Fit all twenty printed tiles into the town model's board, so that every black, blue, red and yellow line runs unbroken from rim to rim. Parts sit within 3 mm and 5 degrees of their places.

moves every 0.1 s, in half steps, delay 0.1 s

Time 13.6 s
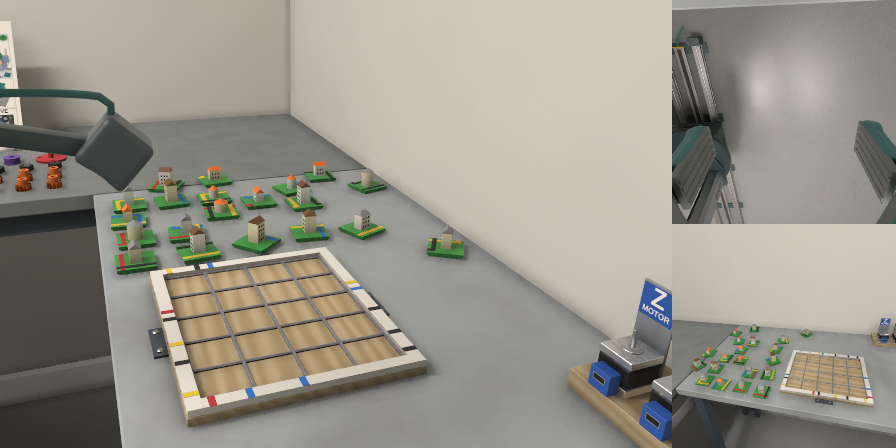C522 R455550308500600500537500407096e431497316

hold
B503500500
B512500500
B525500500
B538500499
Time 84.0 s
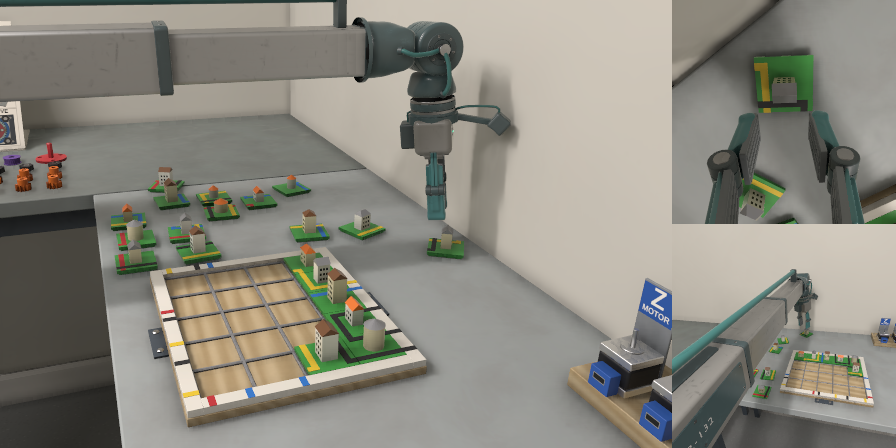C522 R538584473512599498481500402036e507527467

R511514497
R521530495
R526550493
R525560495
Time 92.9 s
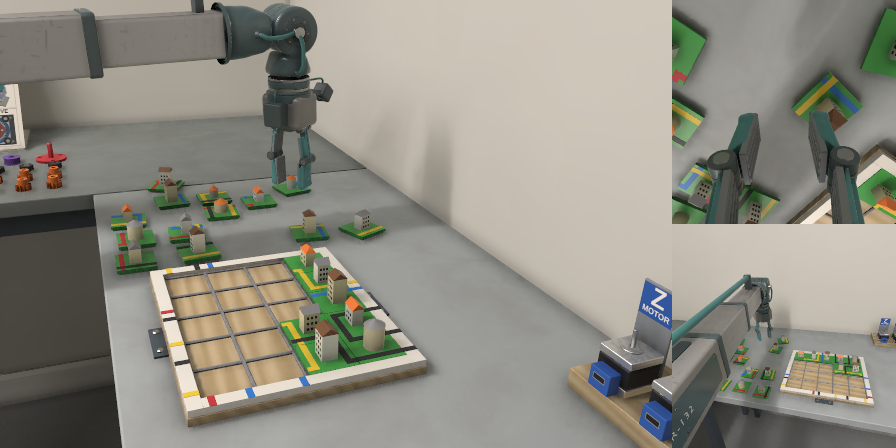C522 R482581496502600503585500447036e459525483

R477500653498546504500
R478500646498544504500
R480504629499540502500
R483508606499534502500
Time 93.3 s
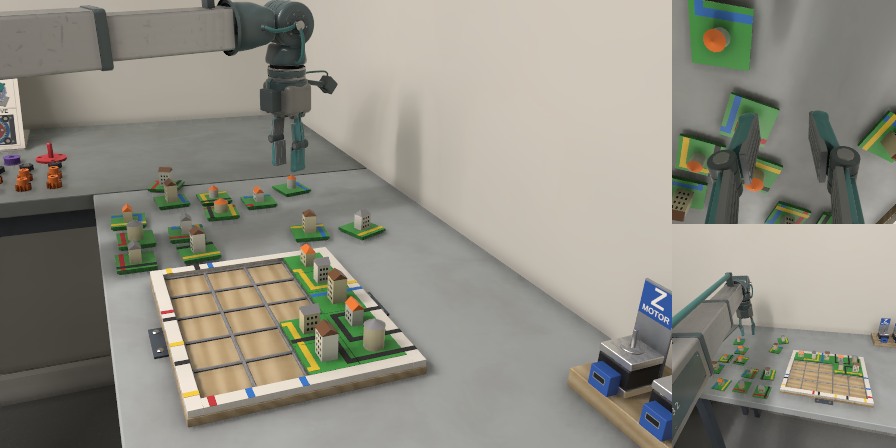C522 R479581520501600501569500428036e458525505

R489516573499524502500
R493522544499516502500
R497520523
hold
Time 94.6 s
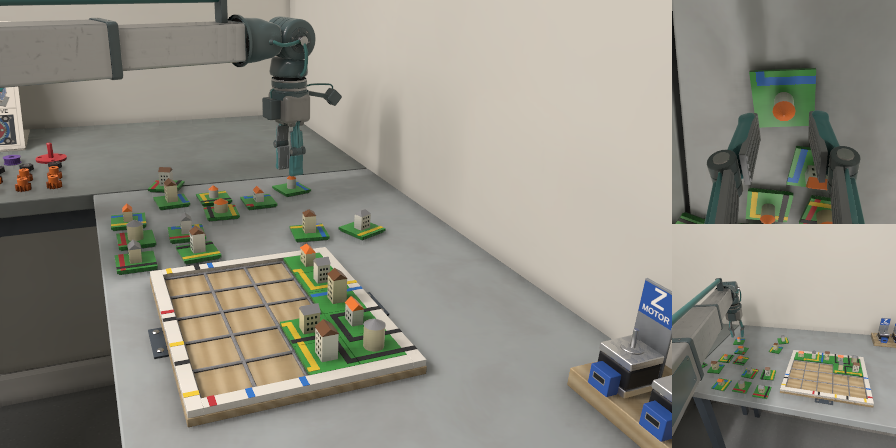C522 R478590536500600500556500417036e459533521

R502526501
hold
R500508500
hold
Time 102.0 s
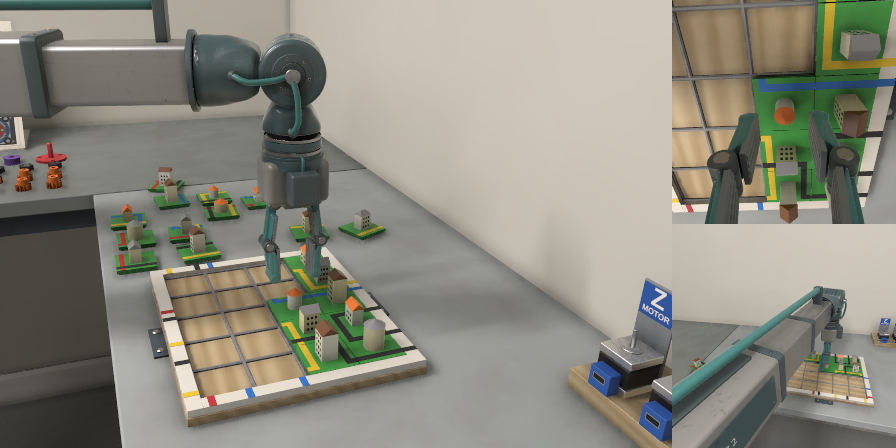C522 R487583420500600500593500537036e462527418

R430494608500496500500
R418498622
R415498627
R414500631500498500500
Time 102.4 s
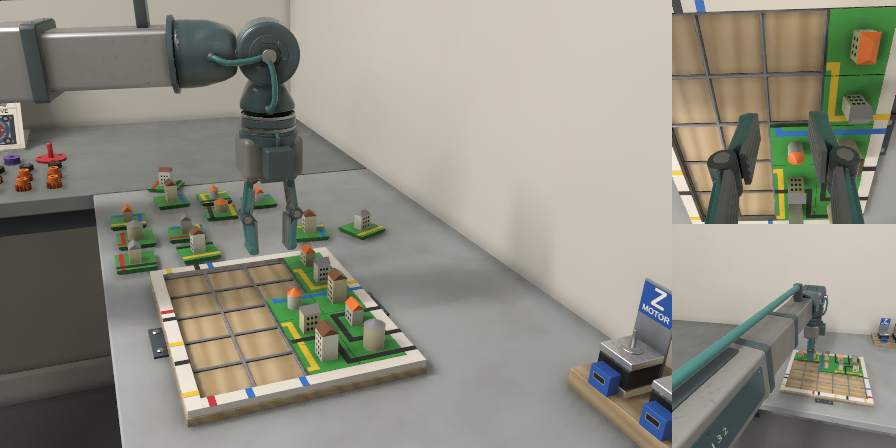C522 R478581435500600500592500538036e454525430

R413500633
R413500633500496500500
R411500632
R411500632
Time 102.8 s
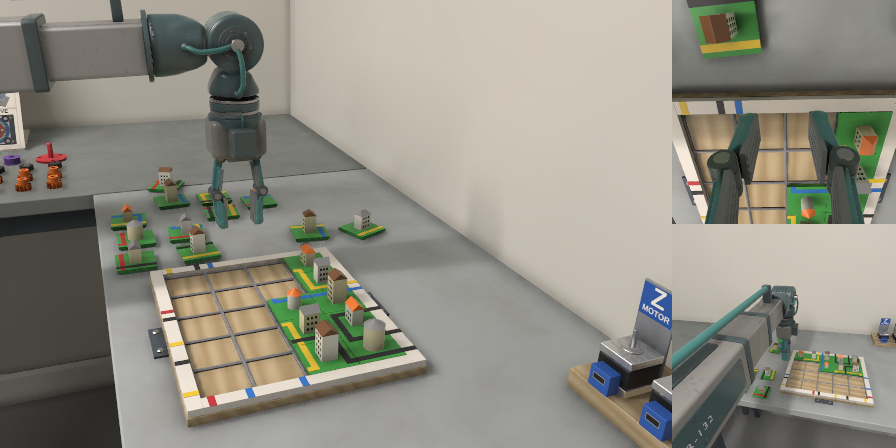C522 R465581455500600499592500539036e441525448

R411500632502498501500
R413500633502498501500
R413500633502496501500
R412500634
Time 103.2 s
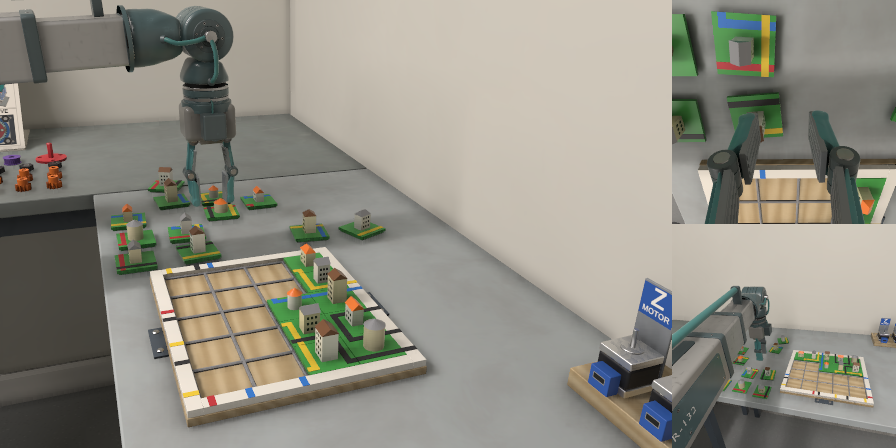C522 R452581475500600499591500541036e430525464

R412500634
R413500633502498501500
R418500622
R427502609502496501500
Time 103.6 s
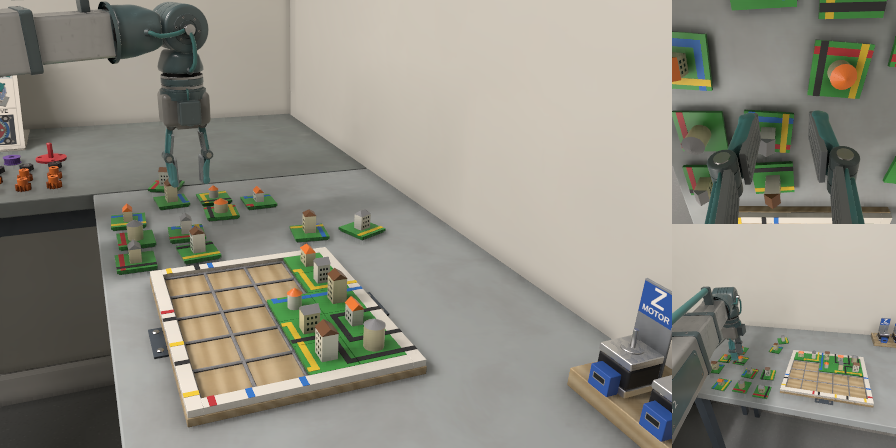C522 R439581496500600500591500542036e419525482

R443508583
R461518557
R478520534
hold
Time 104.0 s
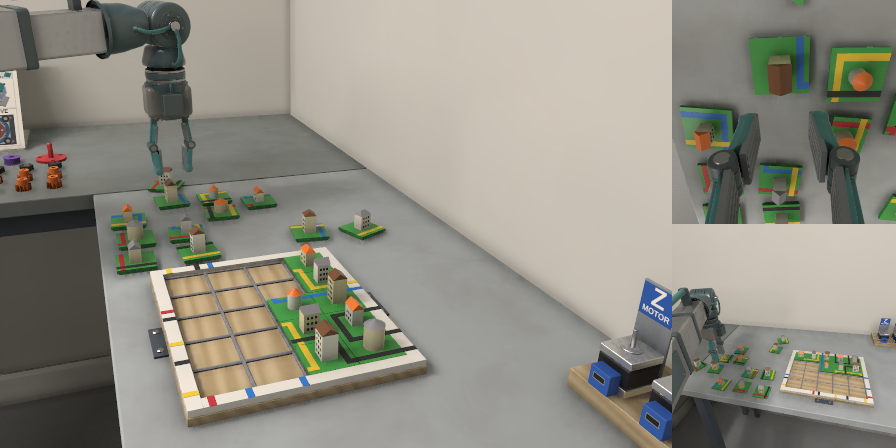C522 R430582511500600500590500543036e411526494

hold
hold
hold
R496516507
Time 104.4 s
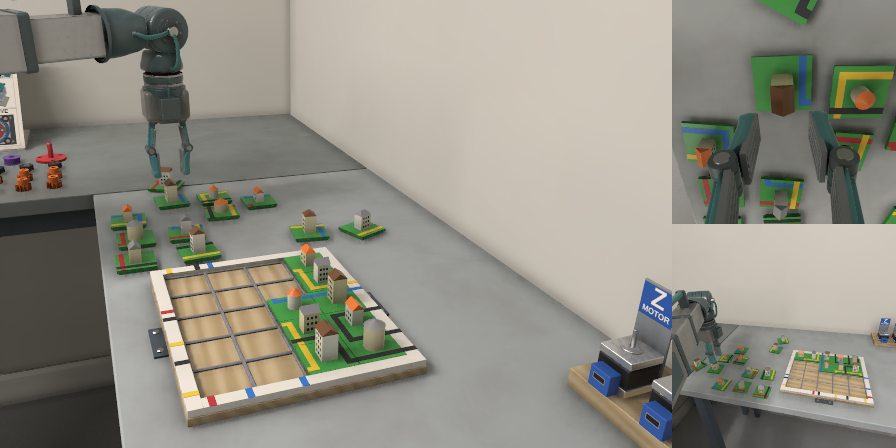C522 R428584513500600500590500543036e410527496

R494532512
R492550516
R492558516
R494554511
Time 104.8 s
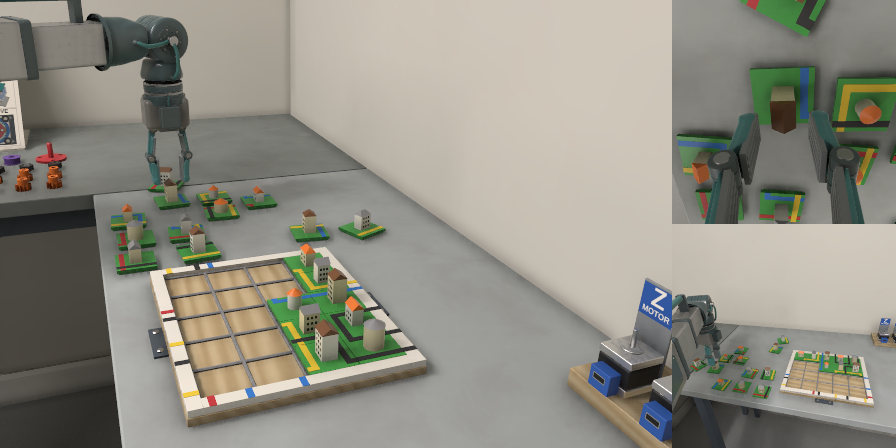C522 R428588515500600500590500543036e410531497

R497542505
R499526502
R500516500
hold
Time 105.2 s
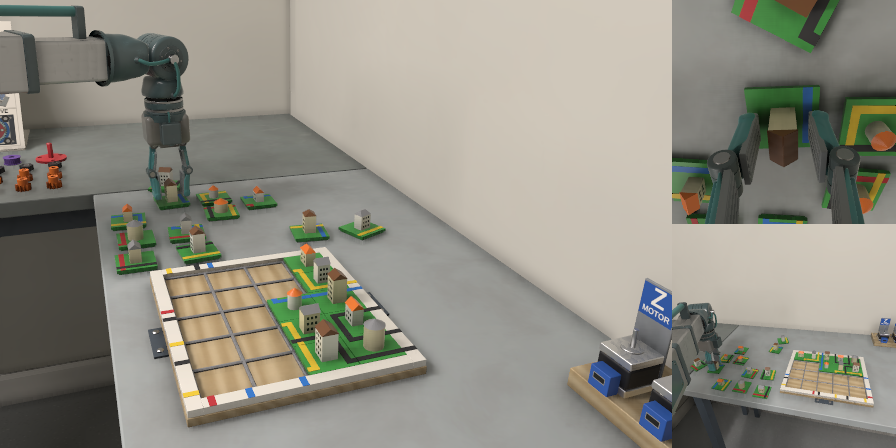C522 R427595516500600500590500543036e409537498

hold
hold
R500500500500500500464
hold
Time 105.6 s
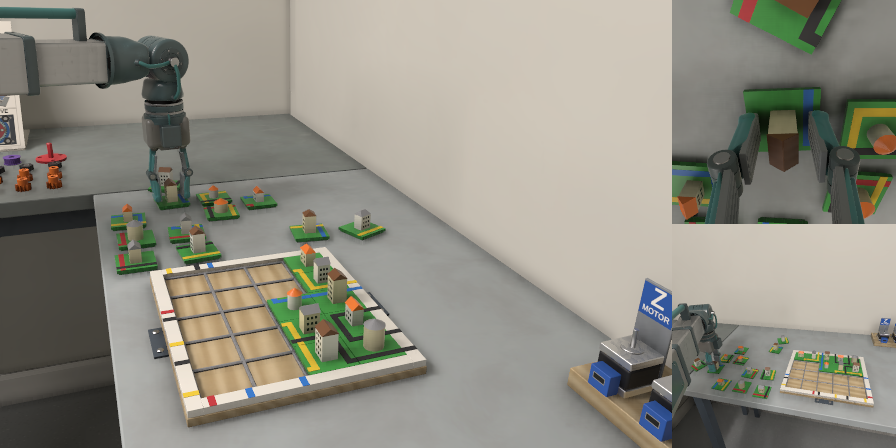C522 R427596516500600500590500543036e409537498

hold
hold
hold
hold
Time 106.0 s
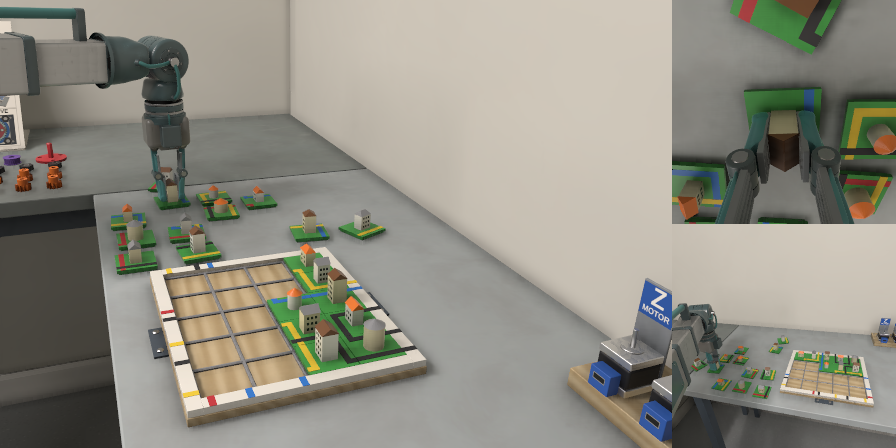C522 R427596516500600500590500543017e409537498

hold
hold
R500486500
R500468500
R500436500500502500500
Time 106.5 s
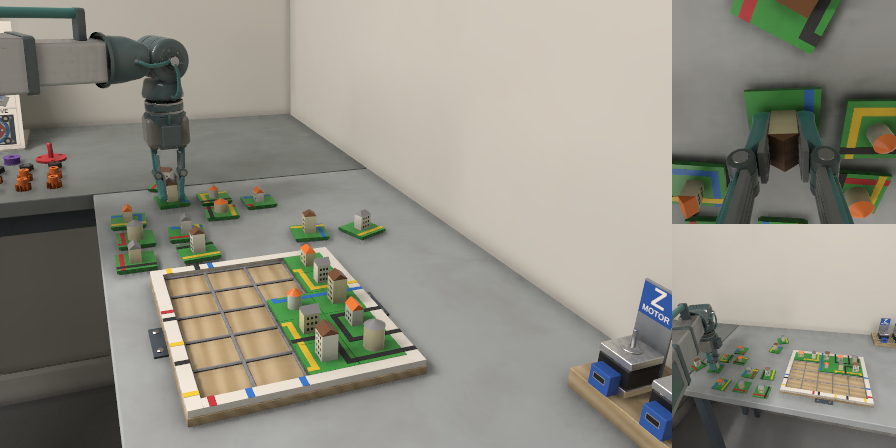C522 R427595516500600500590500543017e409537498

R502412496500506500500
R510406485500520500500
R520416470499536502500
R535444446499562502500
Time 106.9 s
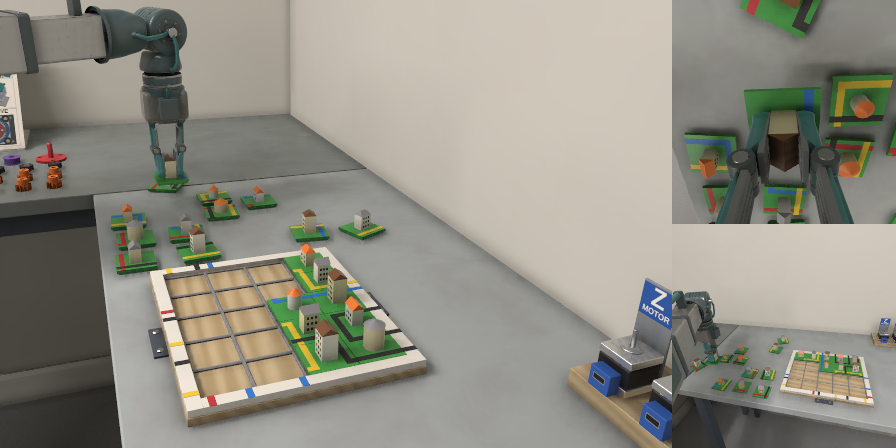C522 R428582515500600500592500539017e409528498

R549470428499582502500
R559488413500598500500
R565496405498606499500
R568500400498610499500
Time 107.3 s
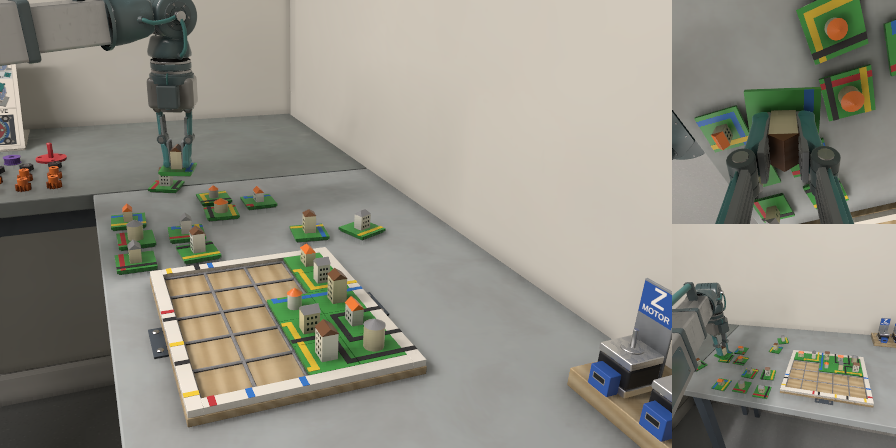C522 R435577504499600501600501498017e415522490

R569500398498610499500
R570500397500610500500
R572500398500610500500
R572500398500612500500
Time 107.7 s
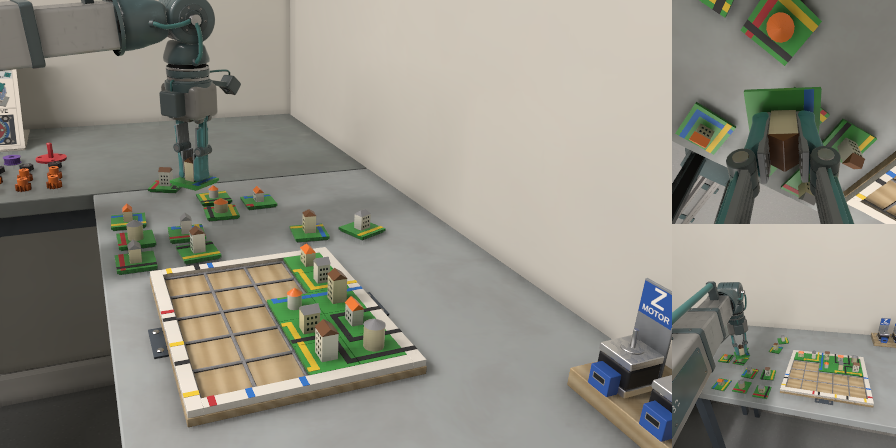C522 R445577488500600500582501443017e423522477

R571500399498612499500
R569500398498612499500
R569500398498612499500
R569500398500610500500
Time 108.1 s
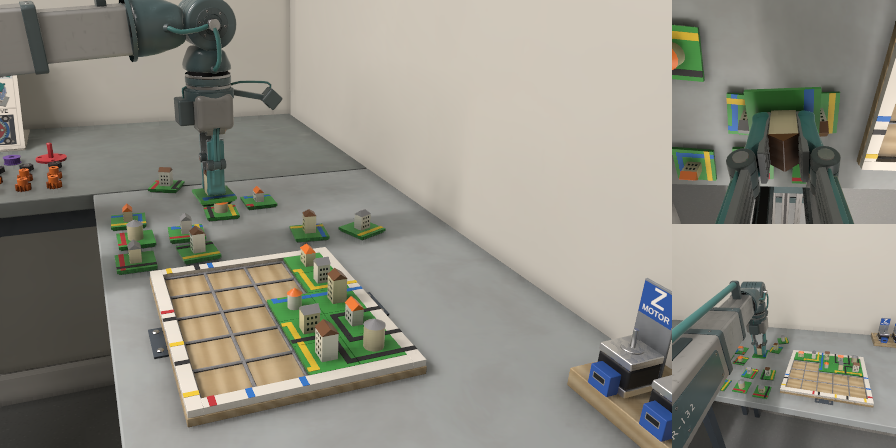C522 R456577473500600500537500407017e432522463

R569500398500610500500
R570500397500610500500
R570500397500612500500
R572500398498612499500
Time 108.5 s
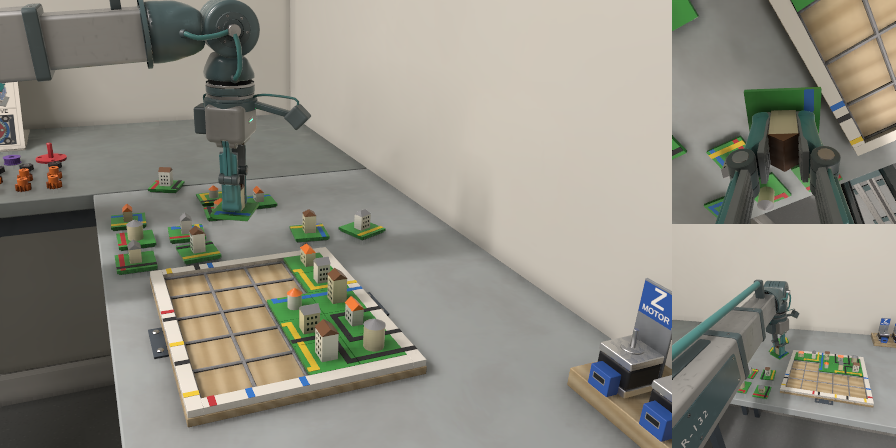C522 R466577457500600501479501402017e441522450

R571500399498612499500
R567500402498610499500
R562500408500604500500
R552508423500588500500
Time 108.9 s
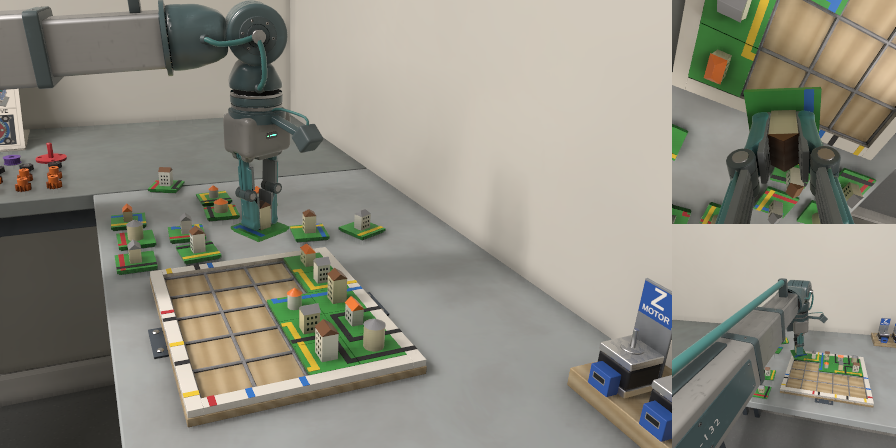C522 R476577441500600500429500430017e451522437

R540518442500570500500
R526542464500546500500
R513560480
R505564491
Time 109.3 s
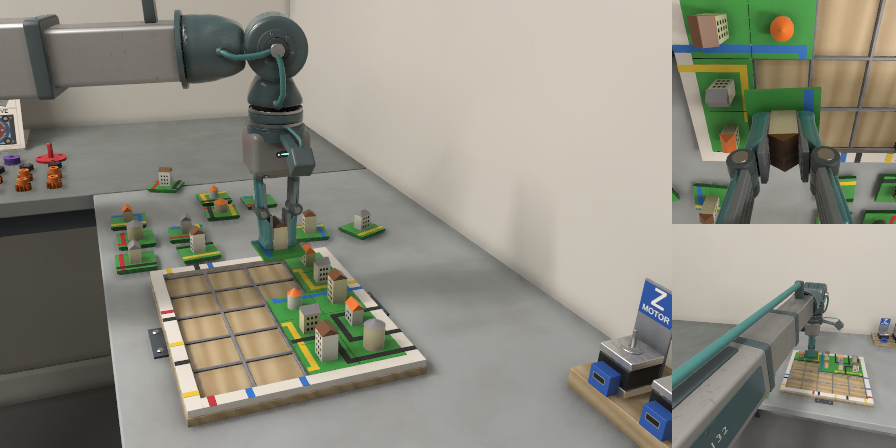C522 R482581432500600500408500460017e457524429

R502554496
R500534500
hold
hold
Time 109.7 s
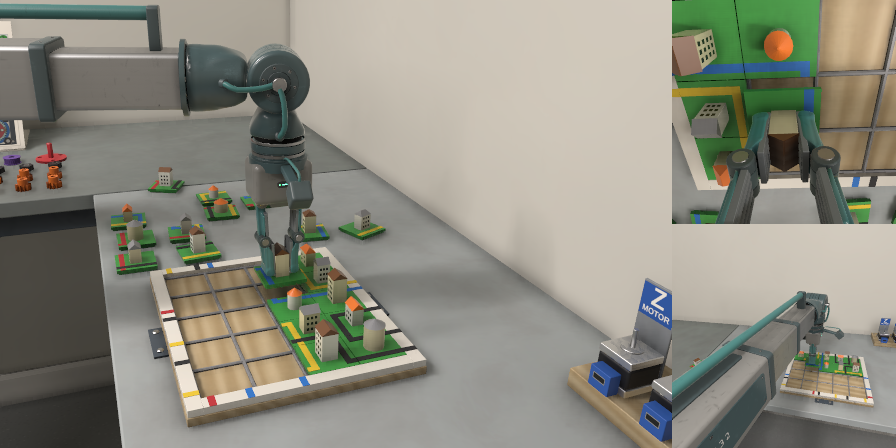C522 R483589432500600500407500463017e458531428

hold
hold
R500508500
R500514500
R500518500
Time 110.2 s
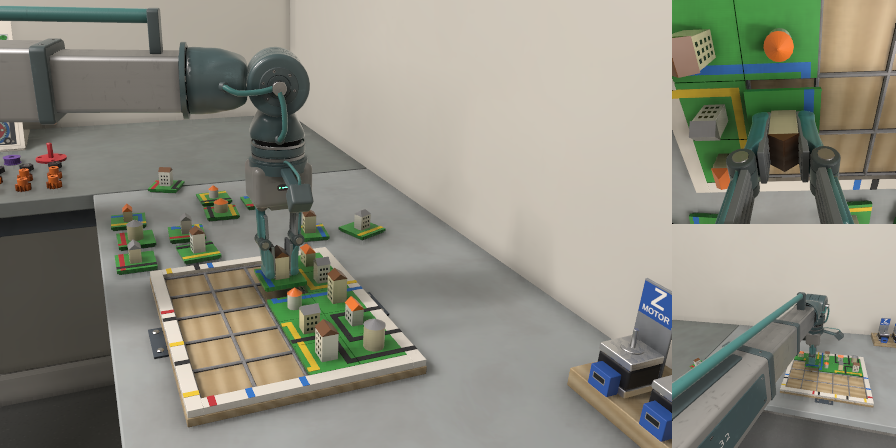C522 R483590432500600500407500463017e458532428

R501518498
R503516499
R504516497
hold
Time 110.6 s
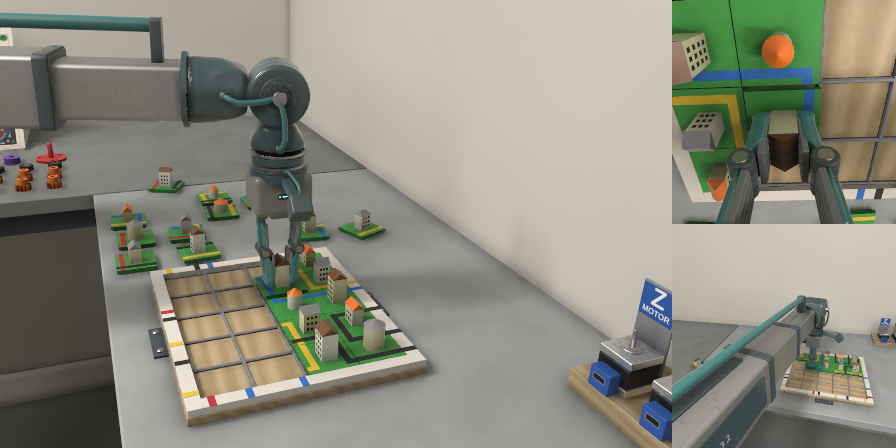C522 R483592432500600500407500463017e458534428

hold
hold
R500502500500500500519
hold
hold
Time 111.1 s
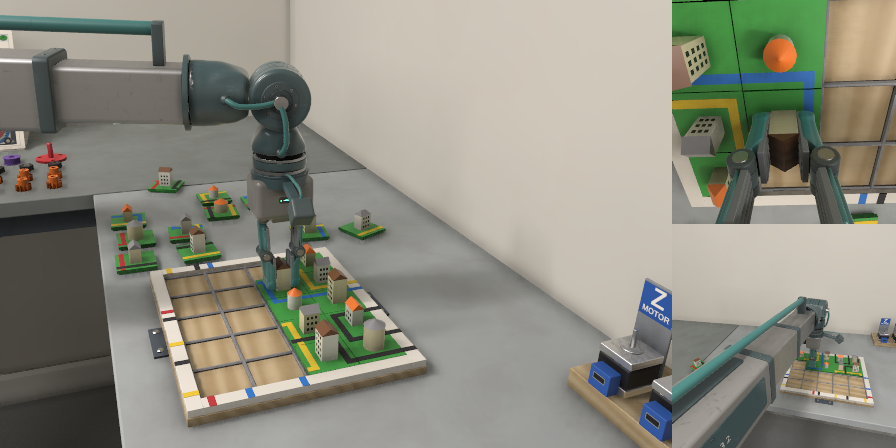C522 R483593431500600500407500463017e458535427

hold
R500500500
hold
R500498500
R500488500
R500474500
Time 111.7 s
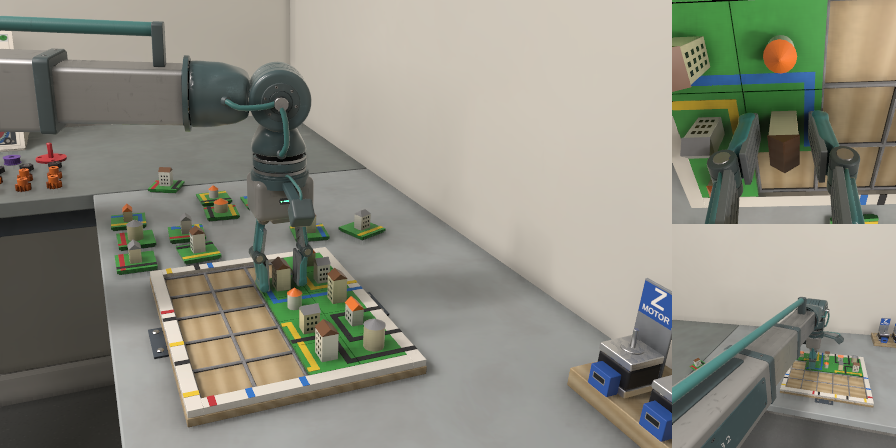C522 R483593431500600500407500463036e458536427

R502450501
R503434504
R507434517500498500500
R512450533500494500500
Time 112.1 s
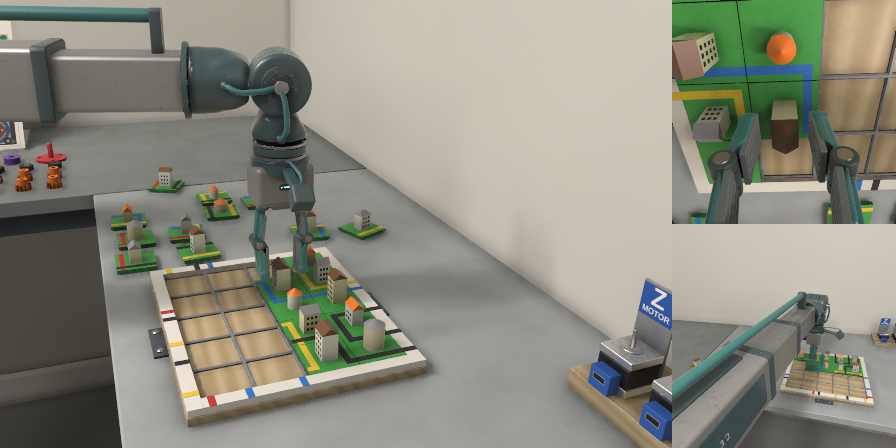C522 R483587432500600500407500463036e458531427

R525470560500488500500
R535486584500484500500
R545494607500480500500
R551498622500478500500
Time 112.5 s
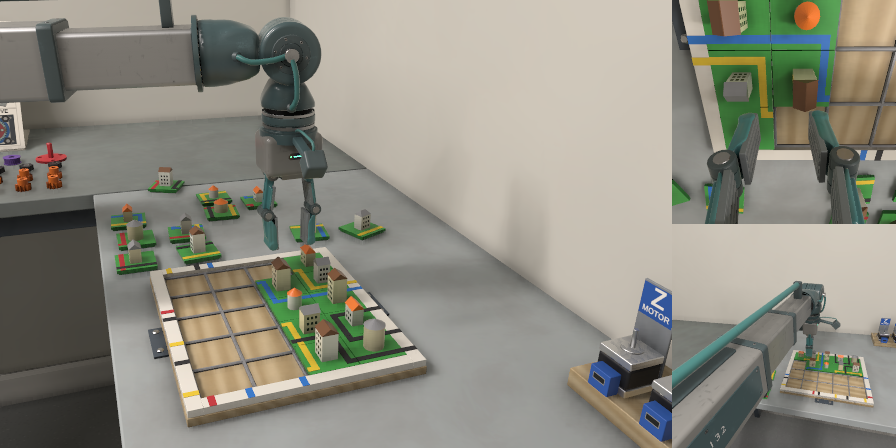C522 R486581439500600500409500458036e462525434

R554500630500476500500
R554500634500476500500
R556500635500476500500
R555500637500476500500
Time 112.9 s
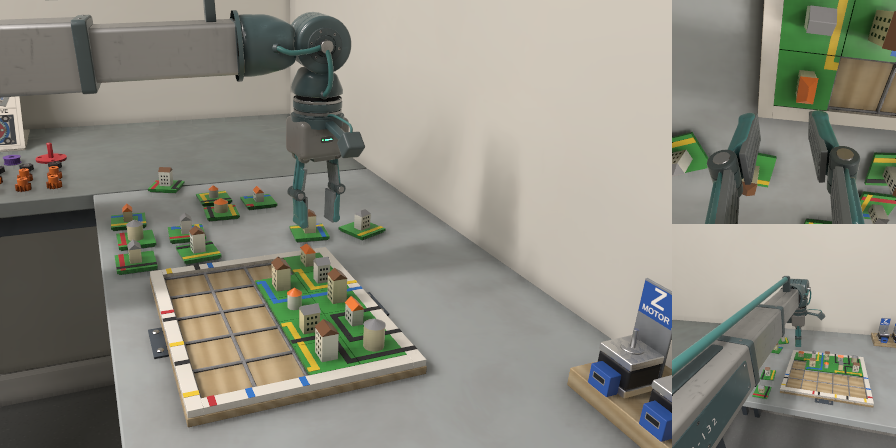C522 R495581457500600500415500448036e470525450

R555500633500476500500
R552502629500476500500
R546504614500480500500
R537506594503482499500
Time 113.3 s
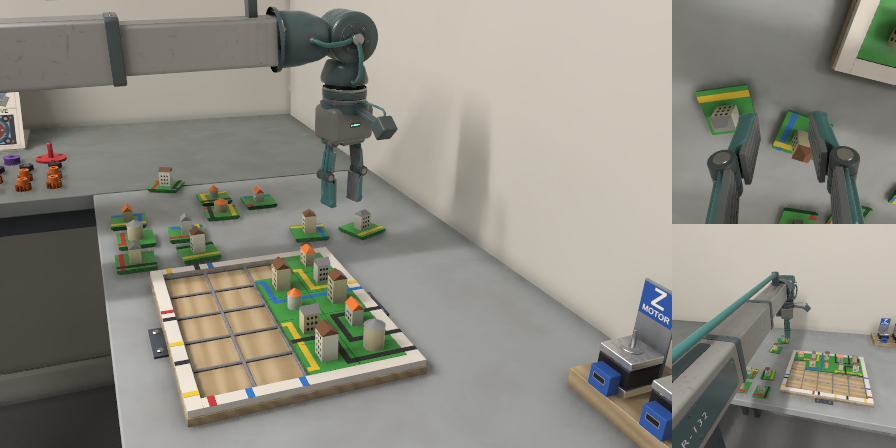C522 R503581478500600499422500437036e480525469

R527514566503488499500
R515518540
R508518520500496500500
hold
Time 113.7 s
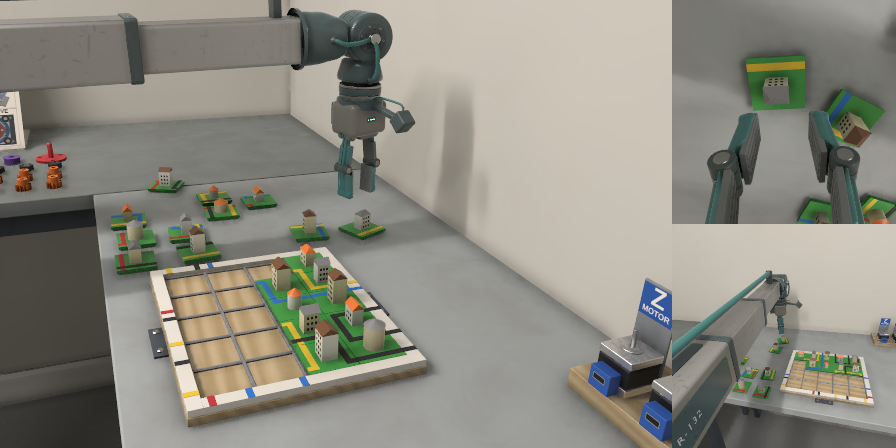C522 R508582490500600500427500431036e485526480

hold
hold
hold
R505514494
R510530489
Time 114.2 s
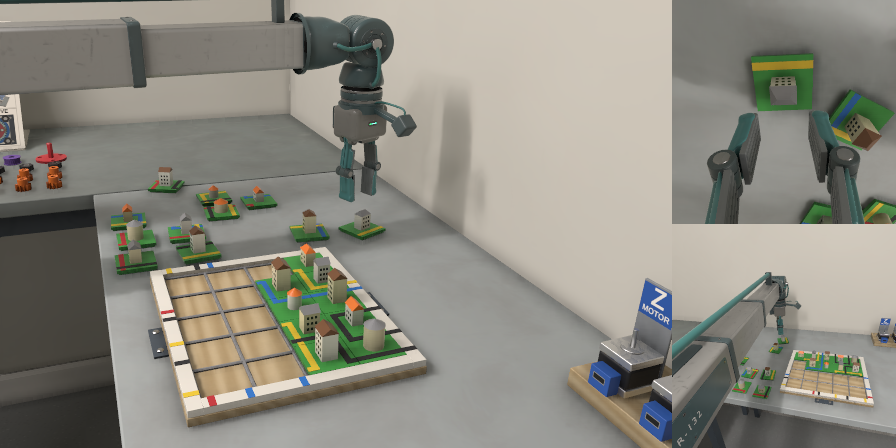C522 R509584491500600500428500431036e486527481

R514550487
R514560487
R509554491
R505544496
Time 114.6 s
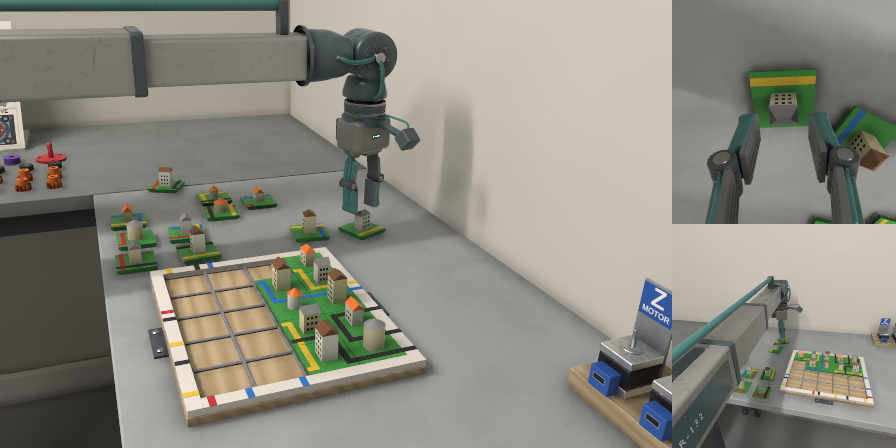C522 R510590489500600500428500431036e487533479

R503526499
R500516500
hold
hold
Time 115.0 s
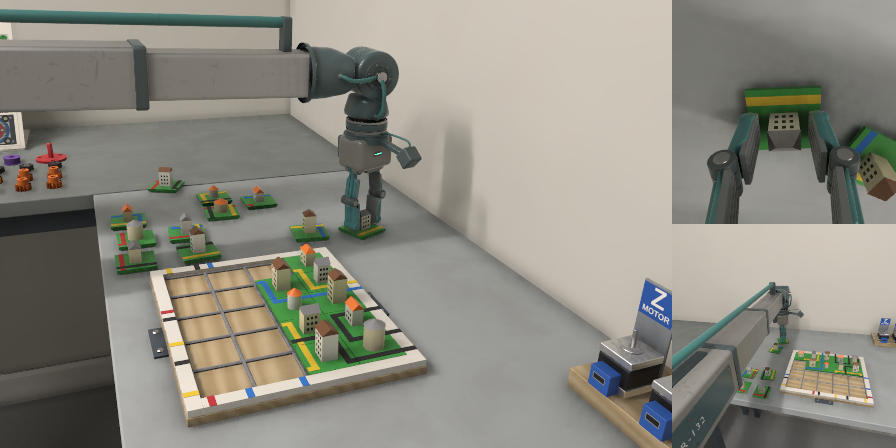C522 R511595489500600500428500431036e488537479

R500500500500498500464
hold
hold
R500500500500500500500
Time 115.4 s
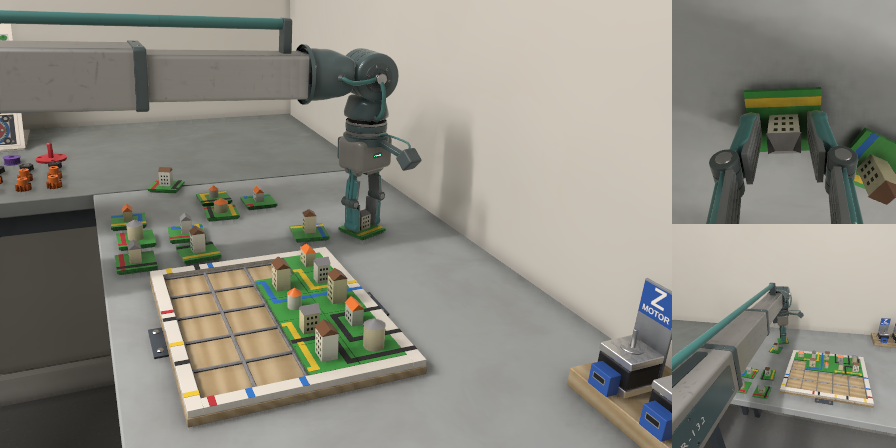C522 R511596488500600500428500430030e488538479

hold
hold
hold
hold
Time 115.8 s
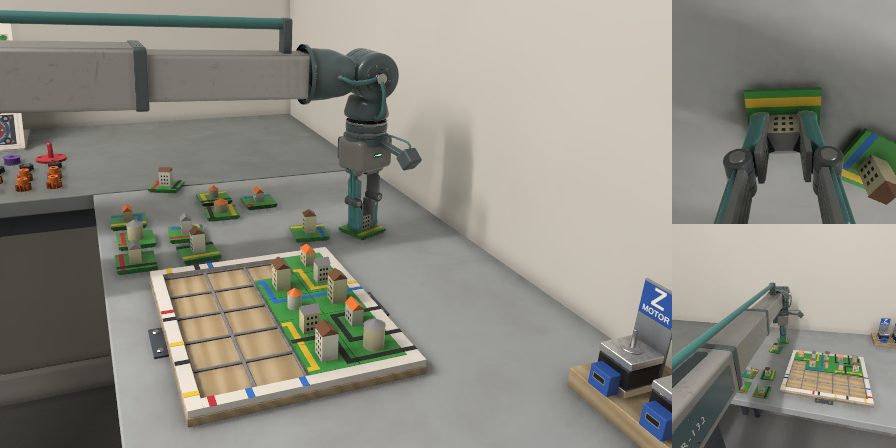C522 R511596488500600500428500430020e488538479

R500486500
R500468500
R498436499
R496412495500502500500
R487406482500506500500
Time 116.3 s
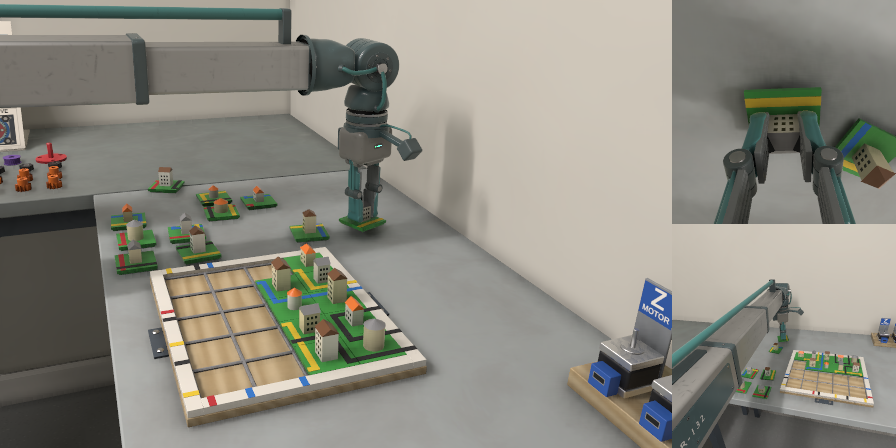C522 R511590488500600500428500430020e488535479

R474416464500510500500
R455444436500516500500
R435468412500522500500
R421486391500526500500
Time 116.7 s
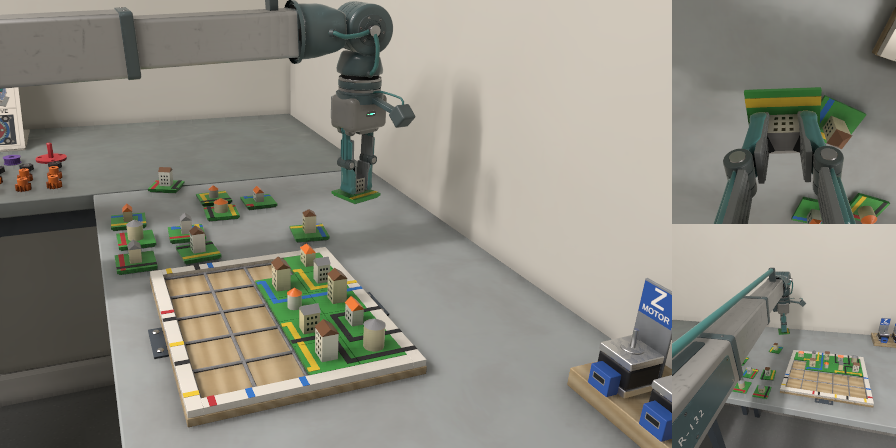C522 R507578483500600500424500435020e485523475

R414494380500528500500
R409500376500530500500
R409500376500530500500
R412502379499530502500
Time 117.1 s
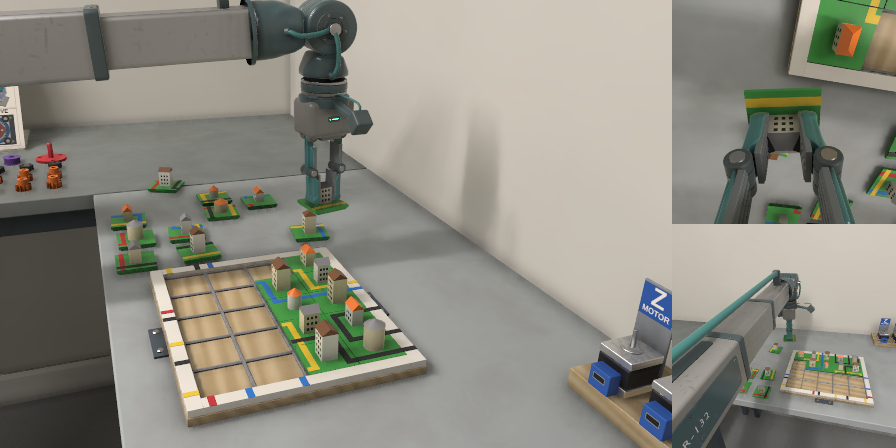C522 R493577465501600500415501447020e471522459

R417502387499528502500
R431508407499524502500
R448518427500518500500
R467542456
